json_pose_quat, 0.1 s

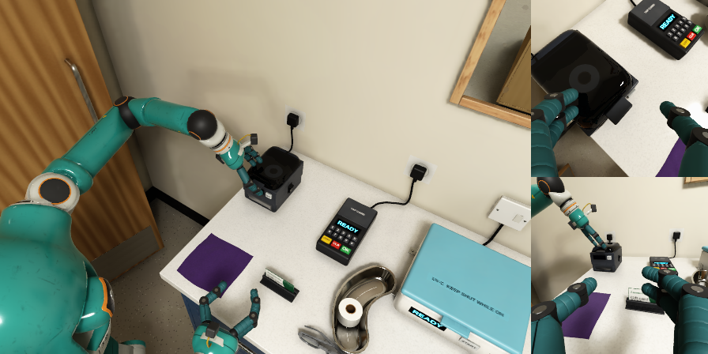R 461 -33 1056, 51 86 -4, 86 -51 0, 55, tips 0 -37 145, 12 35 147, -12 35 147. L 561 306 1053, 55 -4 -83, -9 -100 -1, 101, tips 0 59 145, 12 -58 146, -12 -60 146. Camera 454 -406 1818, 12 67 -73, 98 -18 0
{"right": {"position": [0.461, -0.033, 1.056], "rotation": [0.343, -0.625, -0.356, -0.604], "gripper": 0.055, "thumb": [0.000, -0.037, 0.145], "index": [0.012, 0.035, 0.147], "middle": [-0.012, 0.035, 0.147]}, "left": {"position": [0.561, 0.306, 1.053], "rotation": [0.007, 0.956, -0.046, 0.290], "gripper": 0.101, "thumb": [0.000, 0.059, 0.145], "index": [0.012, -0.058, 0.146], "middle": [-0.012, -0.060, 0.146]}}

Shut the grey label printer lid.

{"right": {"index": [0.012, 0.035, 0.146], "middle": [-0.012, 0.035, 0.146]}, "left": {"position": [0.560, 0.307, 1.058], "rotation": [0.008, 0.956, -0.046, 0.290], "gripper": 0.100, "middle": [-0.012, -0.057, 0.147]}}
